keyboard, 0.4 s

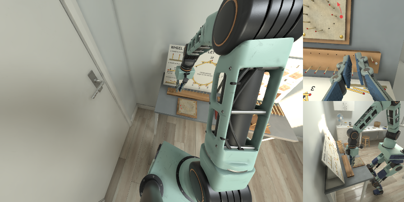R 195 560 463, 1 100 -1, -100 1 -10, 12. Camera 648, 0 84 54, 100 0 0

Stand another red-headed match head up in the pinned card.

> a19 f20 w18 e16
